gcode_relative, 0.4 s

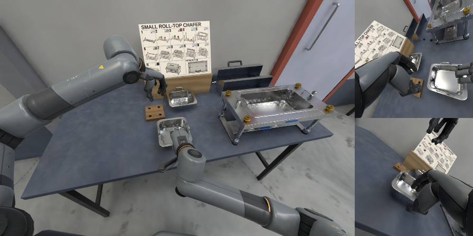R 480 58 81, 36 12 -93, 89 27 38, 46, tips 16 15 124, 26 78 125, 6 79 125, -15 78 121. L 590 151 259, 0 2 -100, -86 51 1, 39, tips 17 -19 123, 26 -75 125, 6 -75 124, -13 -40 66. Base. Camera 131 10 604, 70 8 -71, 12 -99 0

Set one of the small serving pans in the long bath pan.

T1 G91 G1 X10.9 Y2.4 Z-15.2 A0.0 B0.0 C0.0 S46.3
T1 M100 (thumb) -0.1 1.2 0.0
T2 G91 G1 X0.0 Y0.0 Z0.0 A0.0 B0.0 C0.0 S39.2
